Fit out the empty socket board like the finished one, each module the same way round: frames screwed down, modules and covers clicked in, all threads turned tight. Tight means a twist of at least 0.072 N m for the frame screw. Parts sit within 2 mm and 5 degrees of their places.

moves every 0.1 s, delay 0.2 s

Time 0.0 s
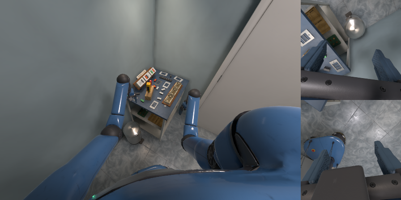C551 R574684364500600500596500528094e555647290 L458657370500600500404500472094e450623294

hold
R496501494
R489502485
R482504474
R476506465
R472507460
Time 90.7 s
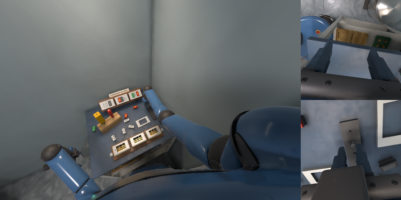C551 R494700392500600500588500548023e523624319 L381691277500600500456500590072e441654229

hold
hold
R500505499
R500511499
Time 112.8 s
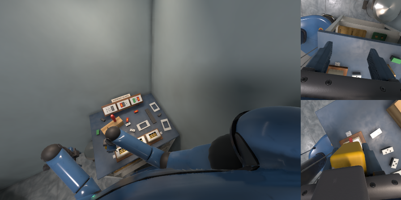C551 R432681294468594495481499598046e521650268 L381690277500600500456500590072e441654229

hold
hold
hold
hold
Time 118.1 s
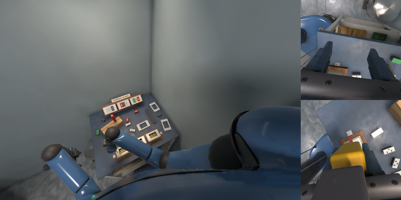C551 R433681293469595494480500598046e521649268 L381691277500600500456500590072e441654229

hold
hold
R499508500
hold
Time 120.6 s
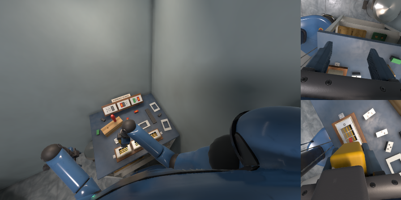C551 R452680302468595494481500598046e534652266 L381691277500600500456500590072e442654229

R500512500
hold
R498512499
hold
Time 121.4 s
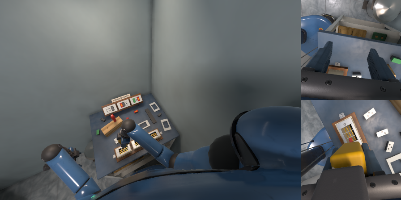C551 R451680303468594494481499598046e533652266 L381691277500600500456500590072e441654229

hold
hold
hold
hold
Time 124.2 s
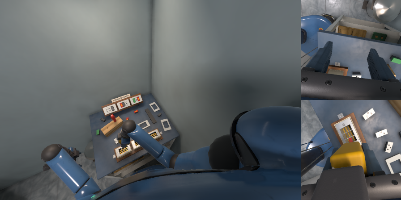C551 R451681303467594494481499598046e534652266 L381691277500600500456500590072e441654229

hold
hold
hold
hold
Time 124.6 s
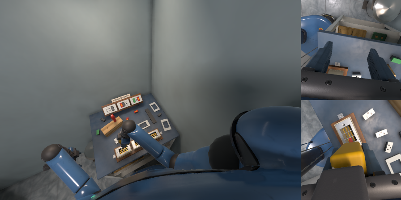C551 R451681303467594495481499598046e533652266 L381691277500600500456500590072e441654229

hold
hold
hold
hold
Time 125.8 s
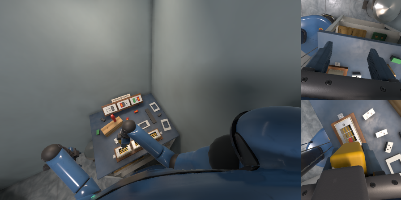C551 R451681303467594494481499598046e533652266 L381691277500600500456500590072e441654229

hold
hold
hold
hold
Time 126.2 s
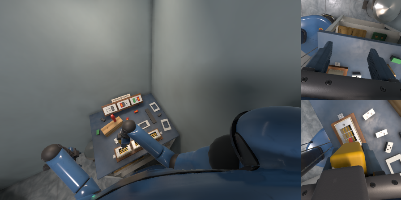C551 R451681303467594495481499598046e533652266 L381691277500600500456500590072e441654229

hold
hold
hold
hold
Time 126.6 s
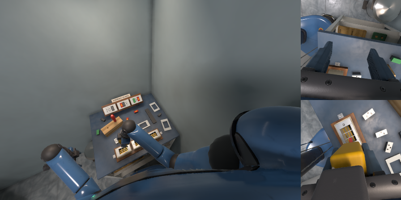C551 R451681303467594495481499598046e533652266 L381691277500600500456500590072e441654229

hold
hold
hold
hold
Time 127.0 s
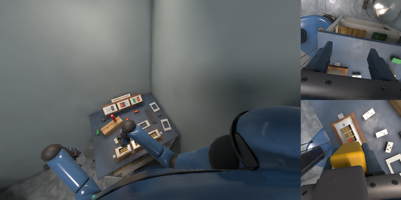C551 R451681303467594494481499598046e533652266 L381691277500600500456500590072e441654229

hold
hold
hold
hold
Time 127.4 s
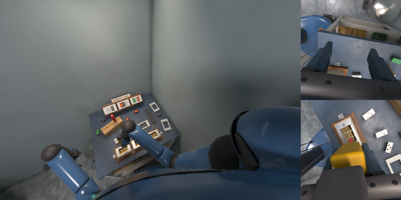C551 R451681303467594495481499598046e534652266 L381691277500600500456500590072e441654229

hold
hold
hold
hold
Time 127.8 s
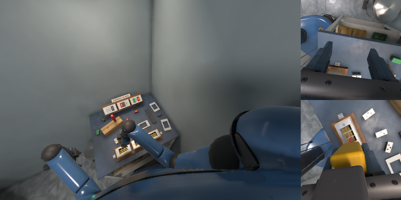C551 R451681303467594495481499598046e533652266 L381691277500600500456500590072e441654229

hold
hold
hold
hold
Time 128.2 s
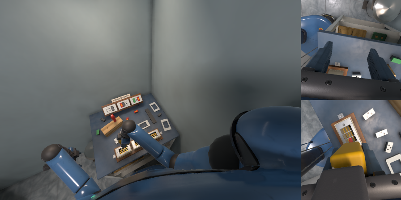C551 R451681303467594494481499598046e533652266 L381691277500600500456500590072e441654229

hold
hold
hold
hold
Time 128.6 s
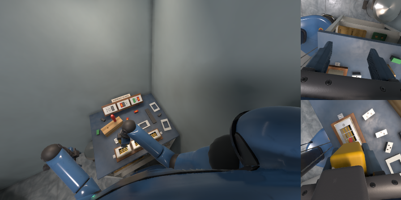C551 R451681303467594495481499598046e534652266 L381691277500600500456500590072e441654229

hold
hold
hold
hold
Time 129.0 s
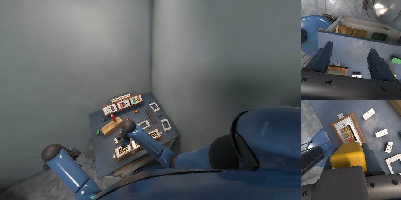C551 R451681303467594495481499598046e533652266 L381691277500600500456500590072e441654229

hold
hold
hold
R501504499499496499500
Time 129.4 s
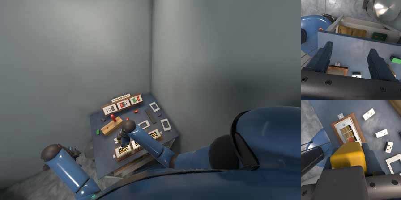C551 R451681303467594494481499598046e533652266 L381691277500600500456500590072e441654229

R501498499499493499500
R500494499499495499500
R499490500
R501491503500503500500
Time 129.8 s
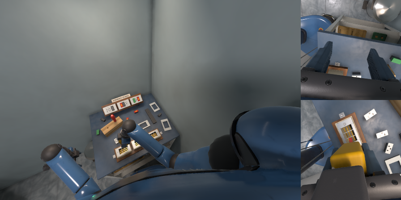C551 R452680302468595492476500597046e534652266 L381691277500600500456500590072e441654229

R503494506500506500500
R502497505500505500500
hold
R500499501
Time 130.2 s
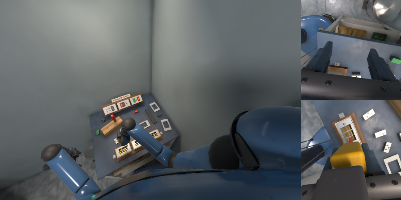C551 R452677304469595493479500598046e532652267 L381690277500600500456500590072e441654229

hold
hold
hold
hold
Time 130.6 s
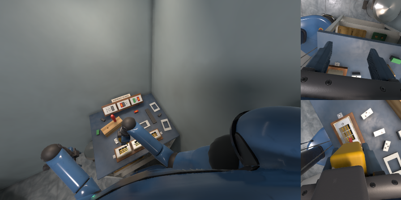C551 R452677304468595493481500598046e532652267 L381691277500600500456500590072e442654229

hold
R499501496
R498502492500501500500
R499503494
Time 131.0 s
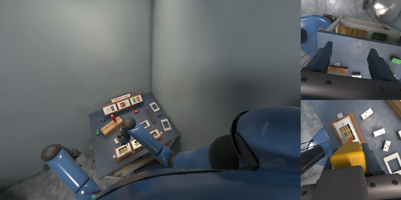C551 R452677304468595493481500598046e532652267 L381691277500600500456500590072e441654229

R500502498
R500503499
R500505500
R500506500
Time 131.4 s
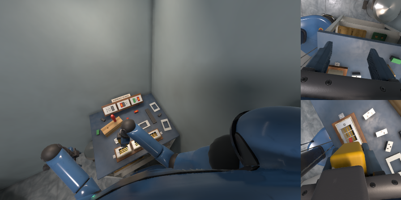C551 R452679302468595494481500598046e533652266 L381691277500600500456500590072e442654229

R500506500
R500506500
R500508500
hold
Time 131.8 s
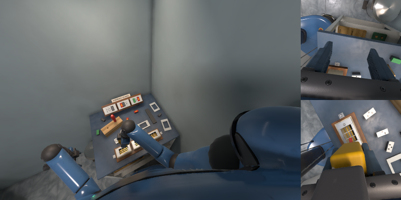C551 R451681302468595494481500598046e533652266 L381691277500600500456500590072e441654229

R499507500
hold
R499507500500500501500
hold
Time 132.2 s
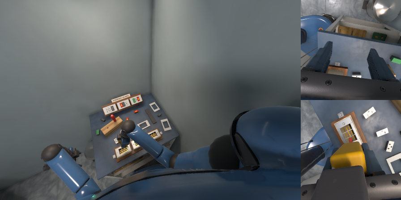C551 R451681303469595494481500598046e533652266 L381691277500600500456500590072e441654229

hold
hold
hold
hold
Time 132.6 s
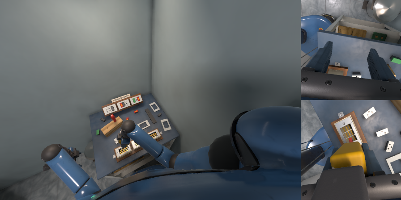C551 R451681303469595494480500598046e533652266 L381691277500600500456500590072e441654229

R499508500
hold
L499500500
hold
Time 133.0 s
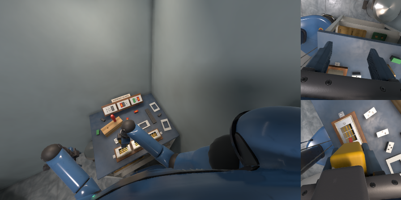C551 R451681303469595493479500598046e533652266 L381691277500600500456500590072e441654229

hold
R499509500
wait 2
R499501500500498501500
R499495499500494501500
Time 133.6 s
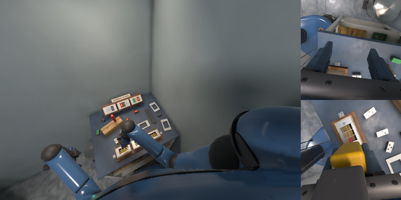C551 R451681303469595494480500598046e533652266 L381691277500600500456500590072e441654229

R499490499
R500489500
R507493503
R514496506500502500500
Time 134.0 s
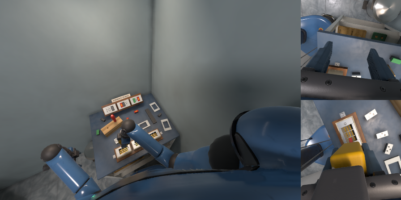C551 R452679302469595492475500597046e533652266 L381691276500600500456500590072e442654228

R520498509500504500500
R522499511500504500500
R519499510500503500500
R514499507500502500500
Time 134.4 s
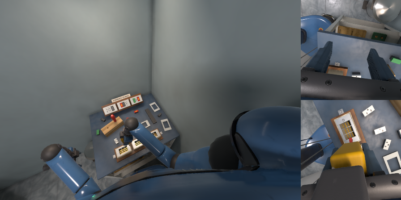C551 R458678305468595493479500598046e537653265 L381691277500600500456500590072e441654229

R507500503
R502502501
R500504500
R500505499
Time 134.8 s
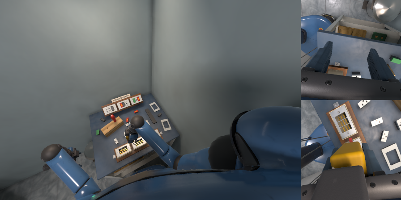C551 R463678308468595494481500598046e539653264 L381691277500600500456500590072e441654229

R500506499
R500507500
R500510500
R500512500
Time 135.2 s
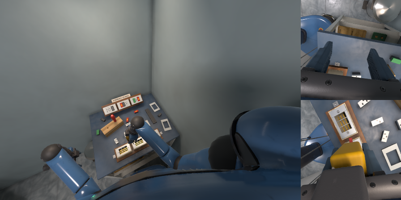C551 R463680308468595494481499598046e539653264 L381691277500600500456500590072e441654229

hold
hold
R498513500
hold
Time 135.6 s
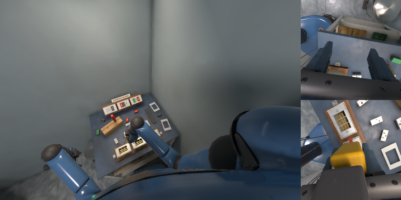C551 R463680309469595495481498598046e538653265 L381691277500600500456500590072e441654230

hold
hold
hold
hold
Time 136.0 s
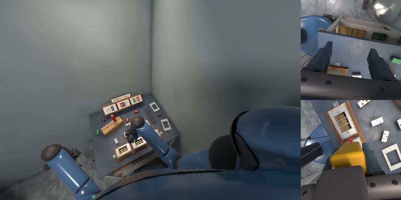C551 R463680309468595495481499598046e539653265 L381691277500600500456500590072e441654230

hold
hold
R499512499
hold
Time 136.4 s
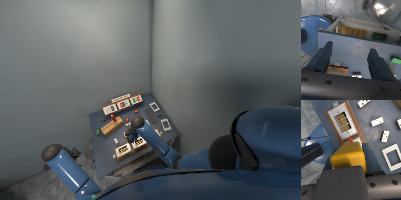C551 R463680309469595495481499598046e539653265 L381691277500600500456500590072e441654229

R498512501
hold
hold
hold
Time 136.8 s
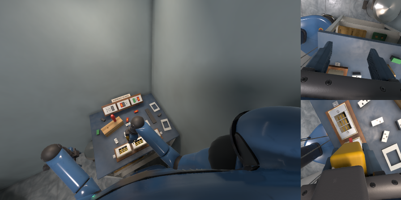C551 R463680309469595495481498598046e539653265 L381690277500600500456500590072e441654229

hold
hold
R499512499
hold
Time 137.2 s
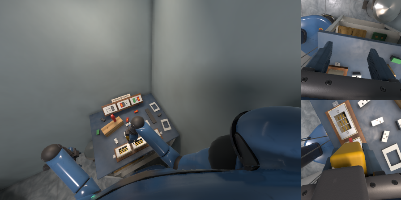C551 R463681309469595495481498598046e539653264 L381691277500600500456500590072e441654229

hold
hold
hold
hold
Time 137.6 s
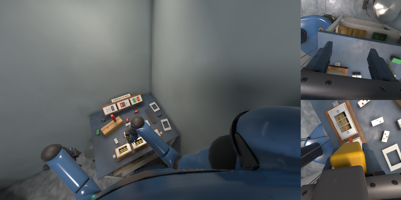C551 R463681309468595495481499598046e539653264 L381690277500600500456500590072e441654230

hold
hold
hold
hold
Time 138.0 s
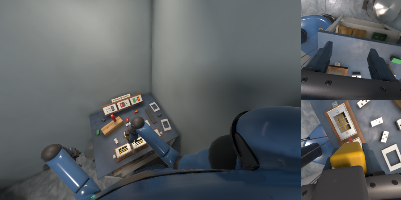C551 R463681309468595495481498598046e539653264 L381690277500600500456500590072e441654229

hold
hold
hold
hold
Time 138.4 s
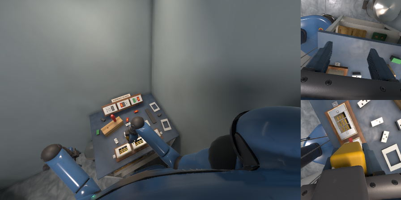C551 R462681309467594495481499598046e539653264 L381691277500600500456500590072e441654229

hold
hold
hold
hold
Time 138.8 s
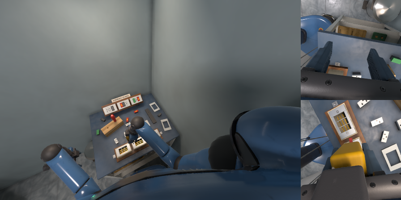C551 R462681308467594495481499598046e539653264 L381690277500600500456500590072e441654229

hold
hold
hold
hold
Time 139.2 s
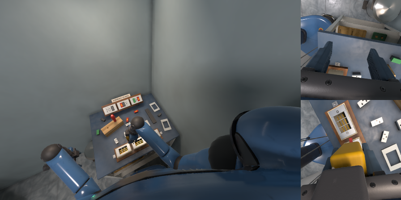C551 R462681308468594495481499598046e539653264 L381690277500600500456500590072e441654229

hold
hold
hold
hold
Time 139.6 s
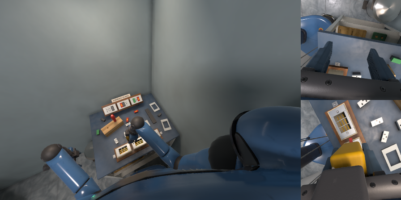C551 R462681308468594495481499598046e539653264 L381690277500600500456500590072e441654229

hold
hold
hold
hold
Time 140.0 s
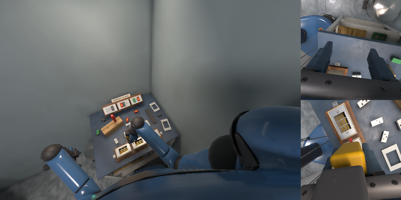C551 R462681308468594495481499598046e539653264 L381690277500600500456500590072e441654229

hold
hold
hold
hold
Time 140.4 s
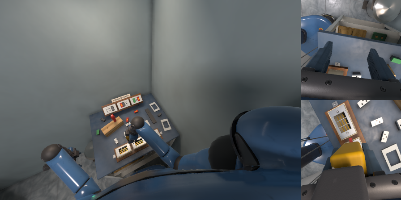C551 R462681308468594495481499598046e539653264 L381690277500600500456500590072e441654229

hold
hold
hold
hold
